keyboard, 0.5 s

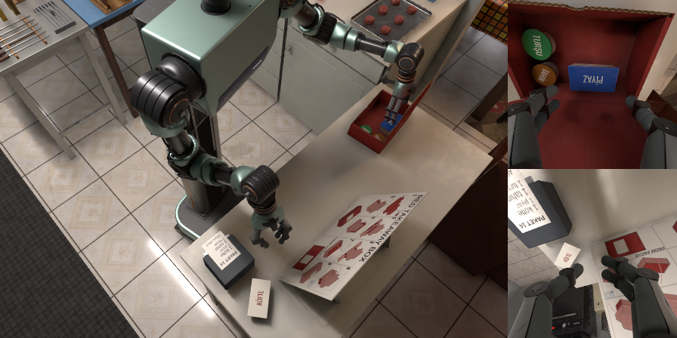R 66 993 332, 17 95 -27, 89 -4 45, 25, tips 0 -22 146, 12 21 147, -12 21 147. L 554 1077 867, 16 98 -14, 64 0 77, 98, tips 0 58 146, 12 -57 147, -12 -57 147. Base. Camera 2024, 1 87 49, 100 -1 0

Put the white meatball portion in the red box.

R> x1 L> a1 r11 s1 z2 thumb 0 3 0 index 0 -2 0 middle 0 -2 0
